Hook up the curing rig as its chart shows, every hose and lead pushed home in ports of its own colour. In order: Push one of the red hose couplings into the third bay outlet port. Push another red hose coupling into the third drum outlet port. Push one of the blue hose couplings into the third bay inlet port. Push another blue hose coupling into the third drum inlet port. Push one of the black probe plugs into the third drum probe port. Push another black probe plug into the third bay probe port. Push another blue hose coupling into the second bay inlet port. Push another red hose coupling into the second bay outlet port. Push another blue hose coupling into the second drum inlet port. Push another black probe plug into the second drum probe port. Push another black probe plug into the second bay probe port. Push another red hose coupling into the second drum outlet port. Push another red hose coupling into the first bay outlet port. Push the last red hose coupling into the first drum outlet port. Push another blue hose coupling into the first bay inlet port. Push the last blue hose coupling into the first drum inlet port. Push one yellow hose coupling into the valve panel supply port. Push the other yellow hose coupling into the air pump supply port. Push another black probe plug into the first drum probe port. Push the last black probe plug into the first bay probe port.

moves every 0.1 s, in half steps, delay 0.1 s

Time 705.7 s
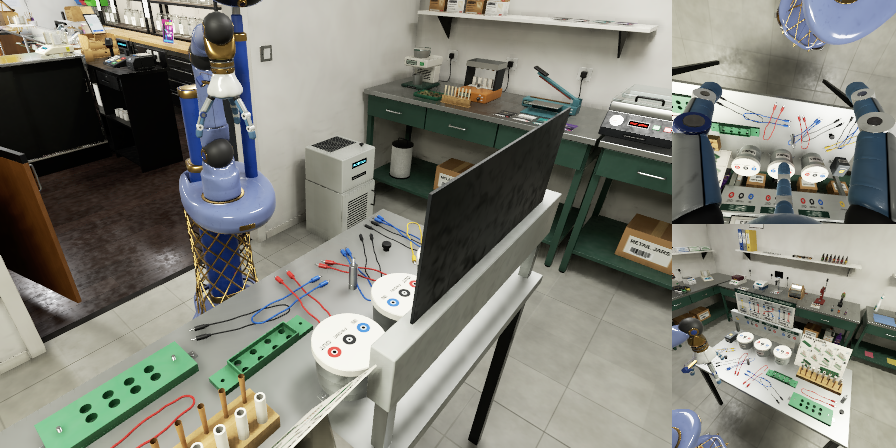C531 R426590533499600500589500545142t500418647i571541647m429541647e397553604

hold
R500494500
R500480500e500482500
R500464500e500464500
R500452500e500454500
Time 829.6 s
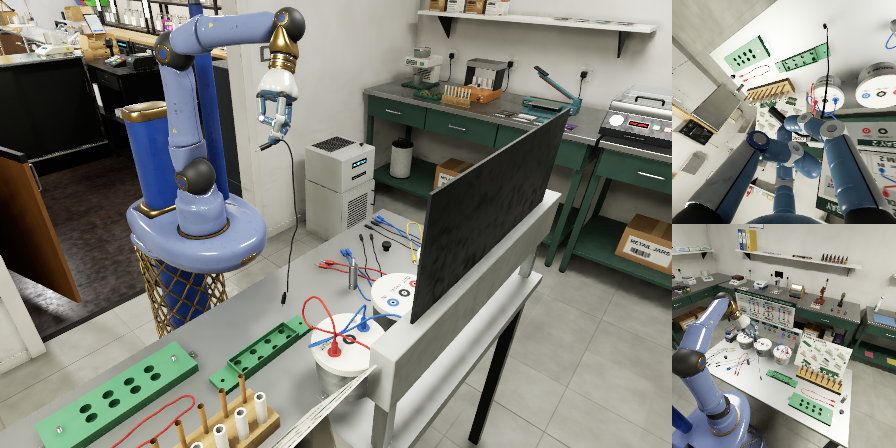C531 R466572478488587452598503481014t500528600i507505643m493505644e401540533

R588480495499512467500
R584530466500512466500
R566568441500512466500
R549586430500512464500
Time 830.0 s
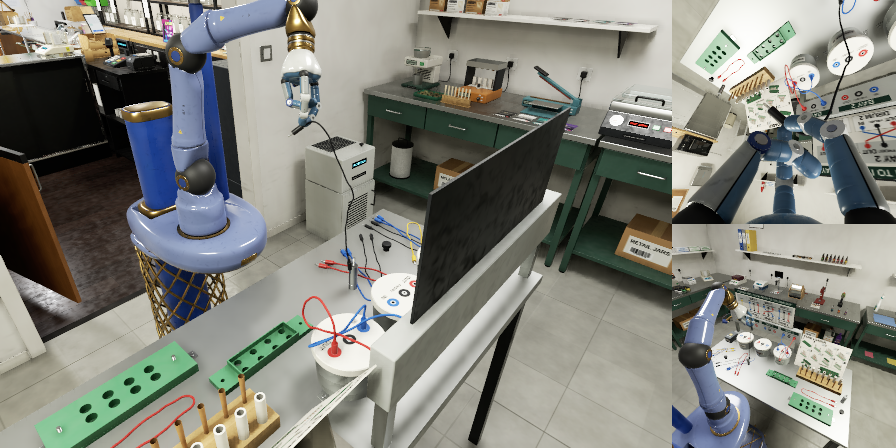C531 R483571475503587452594481472014t500528600i507505643m493505644e407541529

R535592424500512464500
R528592423502510465500
R526592419503510467500
R525592417506508468500
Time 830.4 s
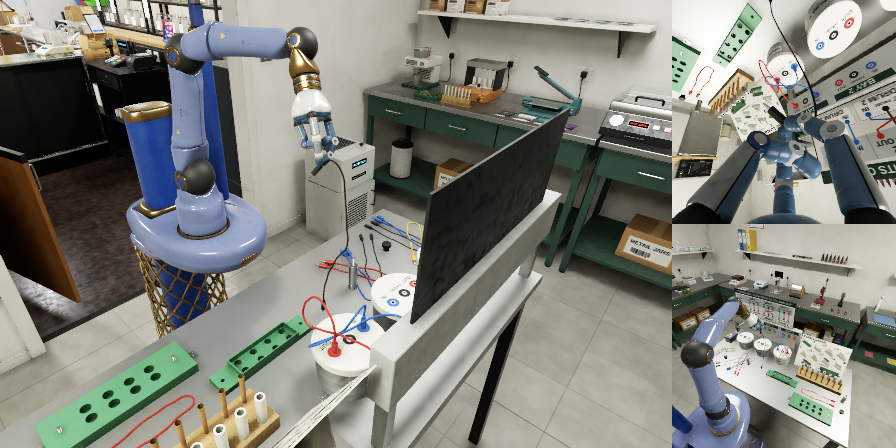C531 R491590460519585451584460464014t500528600i507505643m493505644e407541528

R525592417504508469500
R523592414505508470500
R525592413506508472500
R525592413507508474500
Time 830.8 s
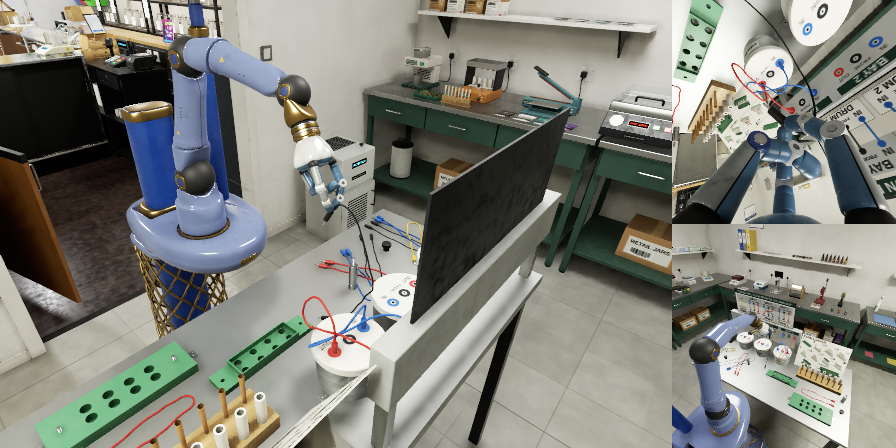C531 R496609443533582453572446457014t500528600i507505643m493505643e413543520

R523594414505506475500
R524596416504506478500
R522600421505506479500
R520602429504504482500
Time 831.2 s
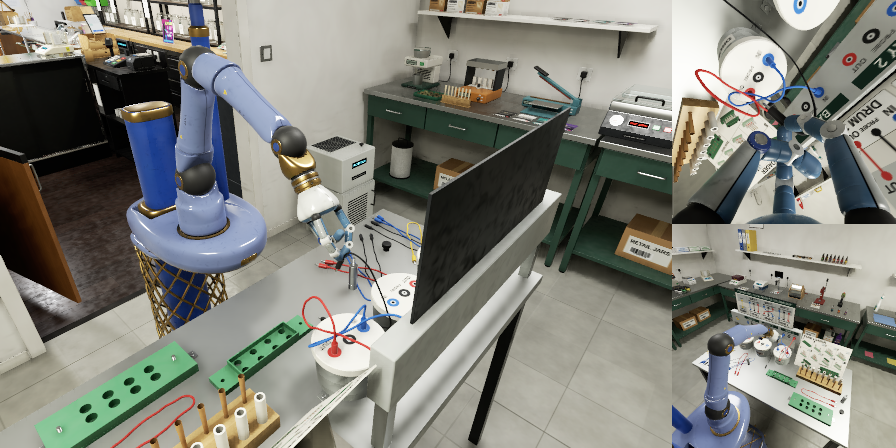C531 R500625427542578454562438452014t500528600i507505643m493505643e420546510

R513598446503504485500
R508586464502502490500
R506562481502502495500
R503538492
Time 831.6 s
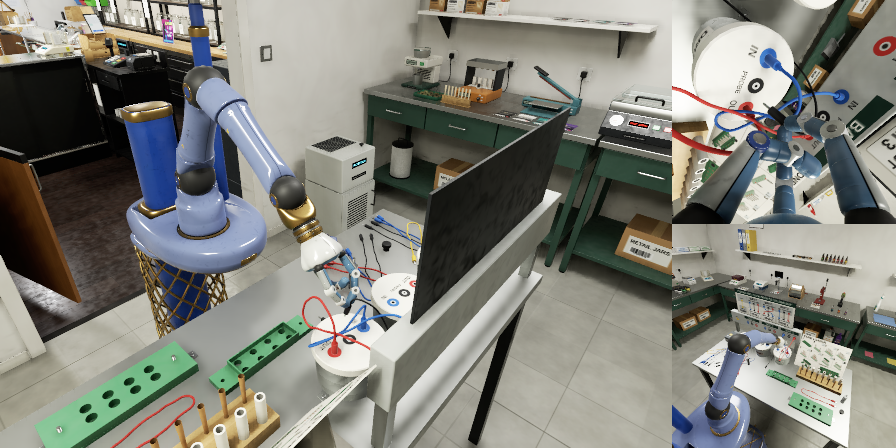C531 R504647416548575455555434448014t500528600i507505643m493505643e426556493

R501520497499500498500
R500512500
hold
hold
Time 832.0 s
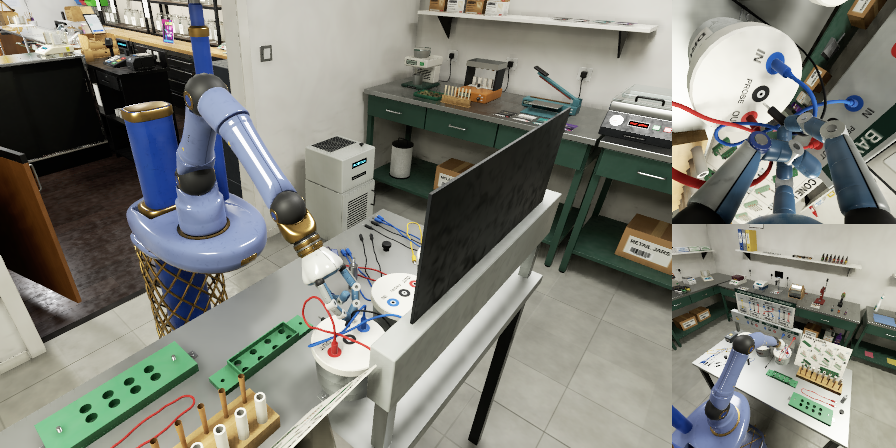C531 R504651415549575455554434448014t500528600i507505643m493505643e426557491

hold
hold
R498506501494500492500
R496512502487500484500
